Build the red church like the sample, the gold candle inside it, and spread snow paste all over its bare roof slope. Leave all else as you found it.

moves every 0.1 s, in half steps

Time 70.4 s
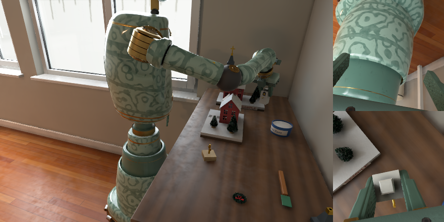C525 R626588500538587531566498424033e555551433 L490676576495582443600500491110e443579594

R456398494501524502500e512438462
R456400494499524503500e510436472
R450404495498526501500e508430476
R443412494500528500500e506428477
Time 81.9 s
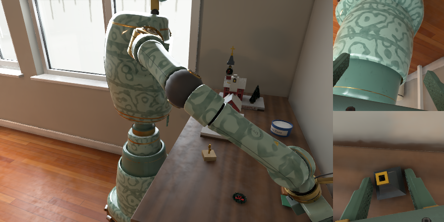C525 R600618340560580495495498400048e511541373 L490676576495582443600500491110e443580594

R500498500500500500494
hold
R500498500500500500494
hold
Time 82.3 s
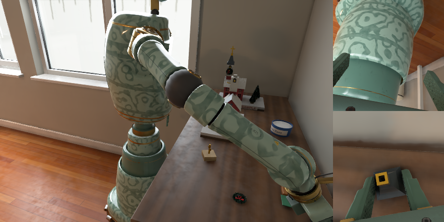C525 R600618340560580495495498400039e511541374 L490676576495582443600500491110e443580594

R498500501500500500494
hold
hold
R500500500
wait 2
R499476503
R498452510500498500500
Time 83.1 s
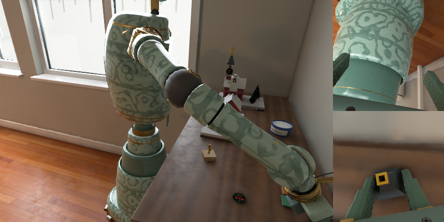C525 R600617340560580495495498400039e511540373 L490676576495582443600500491110e443580594

R494436537500490500500
R489438569500482500500
R484444591500476500500
R483452601503474501500
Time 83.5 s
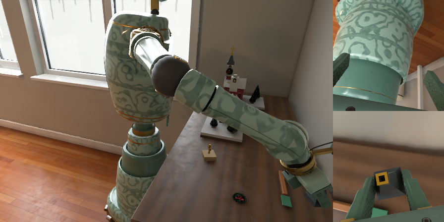C525 R598605352560580502505498400039e502532369 L490676576495582443600500491110e443580594

R484456603503472501500
R483458606502472499500
R483456606500472500500
R483456606500472500500
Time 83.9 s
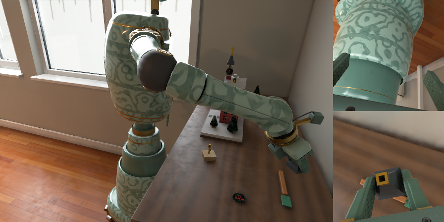C525 R596598371559580512522499402039e495529367 L490676576495582443600500491110e443580594

R483456606501470502500
R482458604503472501500
R482456604502472499500e502488499
R480458605500472500500e510486502
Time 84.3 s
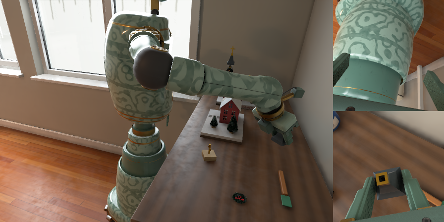C525 R592588395555580525543499410039e494527367 L490676576495582443600500491110e443580594

R482456604500472500500e514484502
R482458604501472502500e522486504
R482458604503472501500e525488505
R481458602503472501500
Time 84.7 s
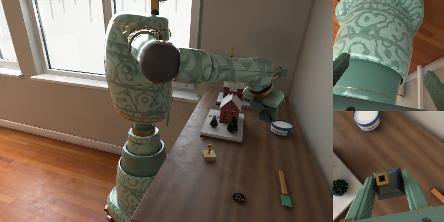C525 R589579417549580536559500420039e498524368 L490676576495582443600500491110e443580594

R481456602500472500500
R481458602500472500500
R481458602500472500500
R480458600502472499500
